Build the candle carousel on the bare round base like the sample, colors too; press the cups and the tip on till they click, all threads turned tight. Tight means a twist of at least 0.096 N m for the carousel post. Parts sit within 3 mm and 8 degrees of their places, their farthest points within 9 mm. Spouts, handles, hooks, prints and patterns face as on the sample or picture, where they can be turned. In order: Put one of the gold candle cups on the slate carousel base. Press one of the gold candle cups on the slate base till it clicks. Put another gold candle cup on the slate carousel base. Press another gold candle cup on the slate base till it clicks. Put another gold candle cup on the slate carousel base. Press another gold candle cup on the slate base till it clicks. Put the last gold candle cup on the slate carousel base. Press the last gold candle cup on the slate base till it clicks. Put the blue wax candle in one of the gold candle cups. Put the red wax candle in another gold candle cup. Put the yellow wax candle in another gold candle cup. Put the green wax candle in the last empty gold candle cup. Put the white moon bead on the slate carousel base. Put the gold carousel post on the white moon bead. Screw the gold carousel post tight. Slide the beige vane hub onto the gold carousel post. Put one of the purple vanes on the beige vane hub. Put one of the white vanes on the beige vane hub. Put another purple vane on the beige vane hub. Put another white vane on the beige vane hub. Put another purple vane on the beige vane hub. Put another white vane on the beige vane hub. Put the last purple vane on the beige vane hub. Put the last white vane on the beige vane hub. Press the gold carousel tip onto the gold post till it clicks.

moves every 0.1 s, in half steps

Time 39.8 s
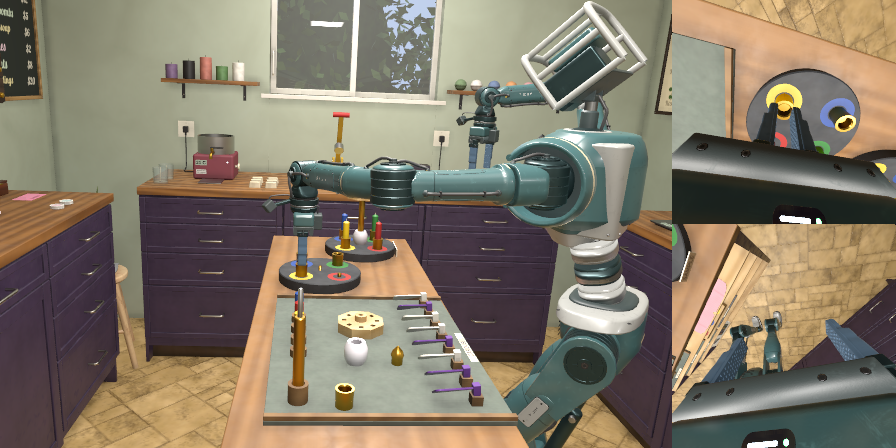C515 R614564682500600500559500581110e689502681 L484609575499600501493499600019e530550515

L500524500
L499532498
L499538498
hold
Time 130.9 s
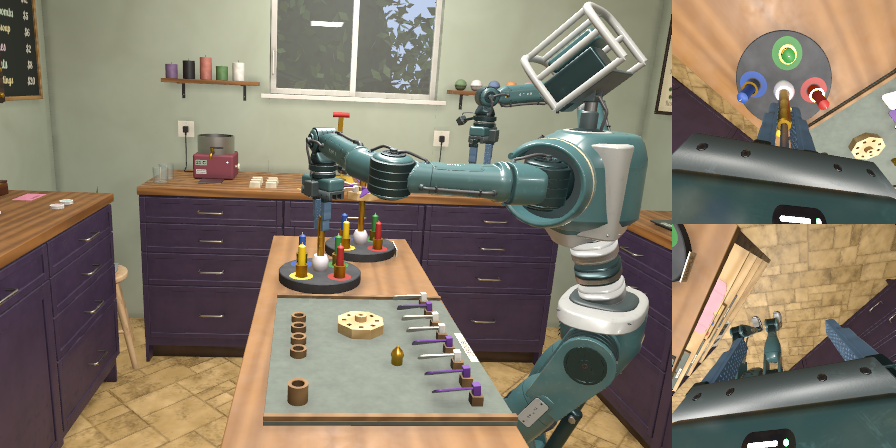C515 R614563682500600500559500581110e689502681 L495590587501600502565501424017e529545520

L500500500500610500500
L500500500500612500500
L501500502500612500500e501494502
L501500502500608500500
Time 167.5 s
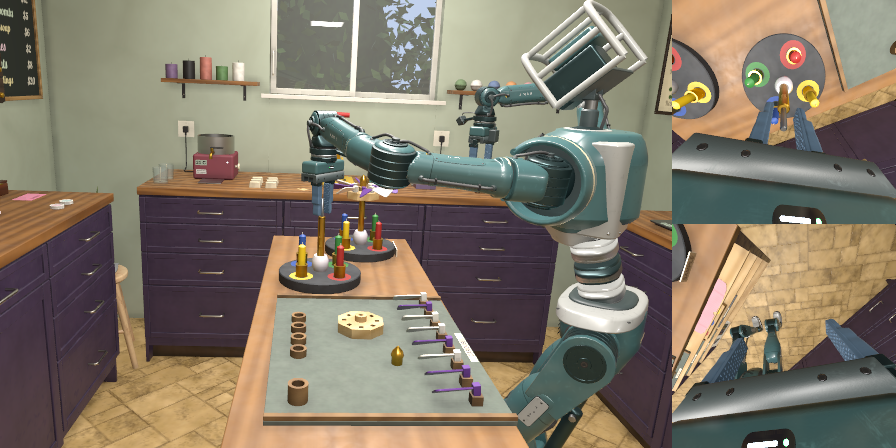C515 R614563682500600500559500581110e689502681 L495580587501600500440501420029e529540522

L500416500500496500500
L503434489500486500500
L507458474500472500513
L512490455500452500500
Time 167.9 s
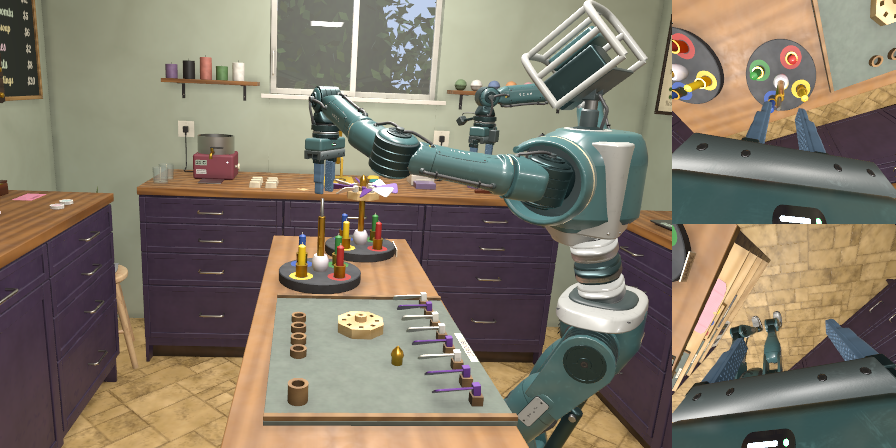C515 R614564682500600500559500581110e689502681 L497566584500600501452501412039e530535522

L516514443500434500500
L518528434500426500500e510514425
L520532433500424500500e514512425
L521534432500424500500e519516424
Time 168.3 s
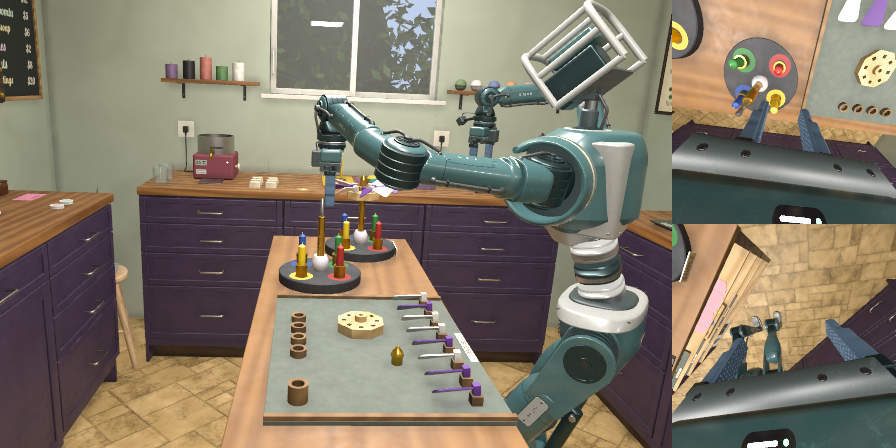C515 R614564682500600500559500581110e689502681 L501572570500600501504501400042e532538507

L520536433500424500500e520518431
L520536433499424498500
L520536433499422498500
L520536433498422501500
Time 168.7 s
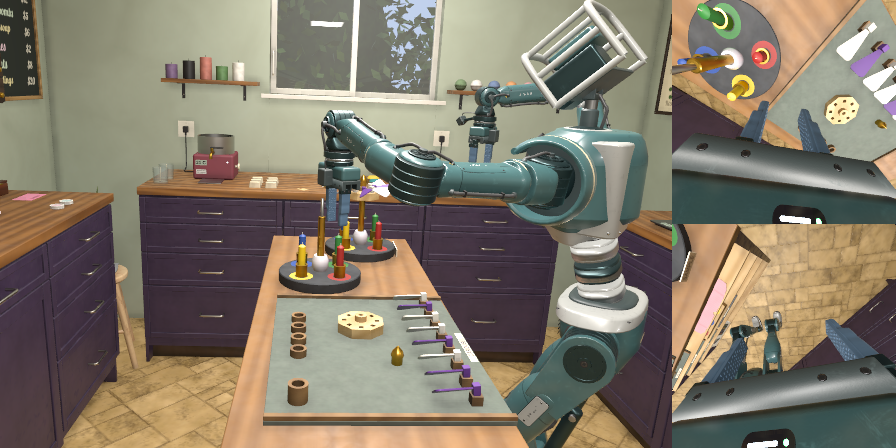C515 R614564682500600500559500581110e689502681 L504579557500600501550501414042e537542492

L518536432498424501500
L518536432500424500500
L520536433500424500500
L520536433500424500500
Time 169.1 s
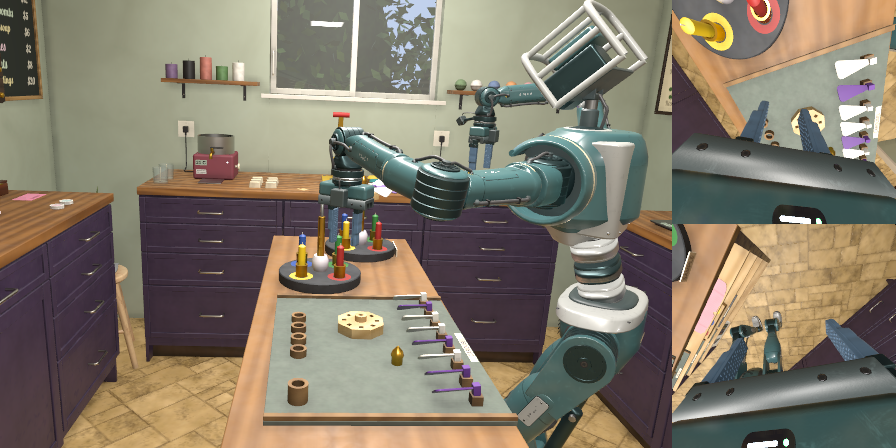C515 R614564682500600500559500581110e689502681 L509587541499600500592501460042e545545479

L520534433500424500500
L520536431499424498500
L520536433499424498500
L520536433500424500500
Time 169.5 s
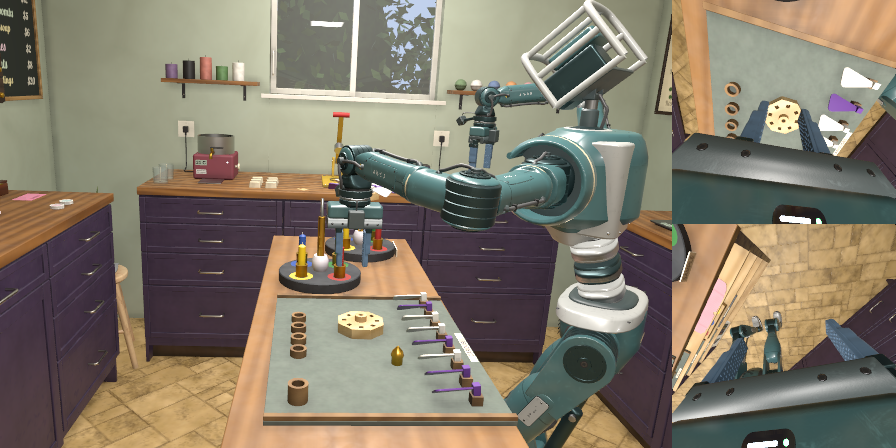C515 R614564682500600500559500581110e689502681 L513594529500600500600500508042e556546468

L520538433500424500500
L518538439500432500500e548502463
L515538448500442500500e541504472
L512538459500452500500e531502478
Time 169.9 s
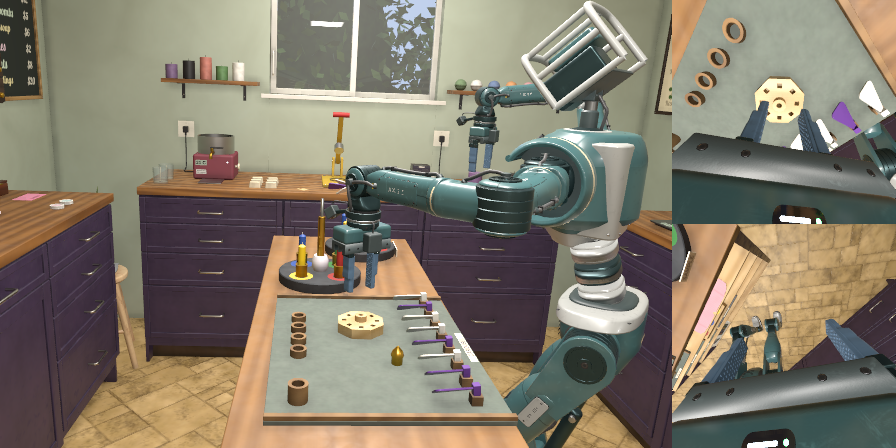C515 R614564682500600500559500581110e689502681 L517604515500600500581500559042e567547460

L510540468500462500500e523500483
L505540482500480500500e509500492
L503534493e502500499
L500520500e495500503
